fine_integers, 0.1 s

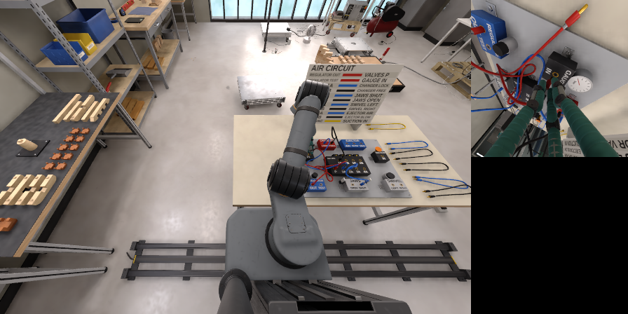R 548 -279 76, -22 -46 -86, 38 77 -51, 15. Base. Head 0 57. Camera 8 170 841, 54 0 -84, 0 -100 0
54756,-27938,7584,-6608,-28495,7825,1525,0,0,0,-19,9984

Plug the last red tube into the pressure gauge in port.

54603,-28188,7584,-6584,-28562,7634,0,1,-24,0,-24,9985
